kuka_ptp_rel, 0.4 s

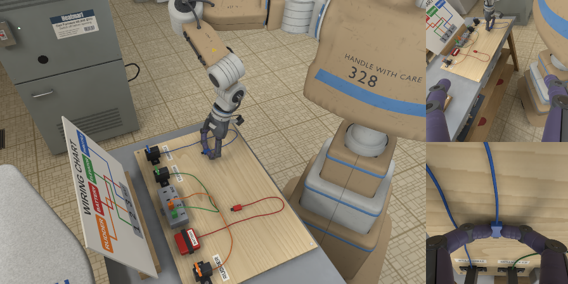R joints 98 63 -122 134 -74 -34 105, 305 -407 -1, 26 -19 -95, 59 81 0, 9, tips 0 -14 129, 0 12 130. L joints 69 70 -28 138 -64 38 163, 273 169 291, 3 -81 -58, -95 15 -26, 126, tips 0 75 146, 0 -74 147. Torso joints 442. Base. Camera 885 -14 779, -58 -37 -72, -52 86 -2

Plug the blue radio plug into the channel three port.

R: PTP_REL {A1 1.58, A2 0.92, A3 0.69, A4 1.02, A5 -1.17, A6 1.72, A7 0.48}
R: GRIP(0.0)
R: SET_thumb({thumb_x 0.0, thumb_y 1.8, thumb_z 0.2})
R: SET_index({index_x 0.0, index_y -2.1, index_z -0.7})
